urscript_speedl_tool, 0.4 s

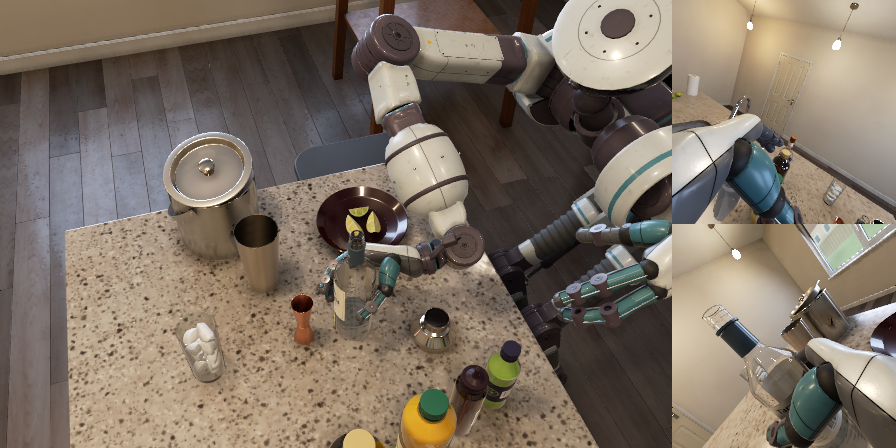R 20 981 643, -62 28 -73, -77 -1 64, 61, tips 21 12 153, 30 99 155, 6 87 155. L 328 659 483, -76 58 30, 44 12 89, 119, tips 21 13 152, 30 -130 154, 6 -130 154. Camera 1107, 0 76 65, 100 -1 0

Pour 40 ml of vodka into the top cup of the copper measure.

speedl(in_tool([0.000, 0.000, 0.000, 0.00, 0.00, 0.00]), a=5) # right
rq_move(134) # right
set_thumb([0.000, 0.000, 0.000]) # right
set_index([0.000, -0.016, 0.000]) # right
set_middle([0.000, 0.007, 0.000]) # right
speedl(in_tool([0.000, 0.000, 0.000, 0.00, 0.00, 0.00]), a=5) # left
rq_move(0) # left
set_thumb([0.000, 0.000, 0.000]) # left
set_index([0.000, 0.000, 0.000]) # left
set_middle([0.000, 0.000, 0.000]) # left
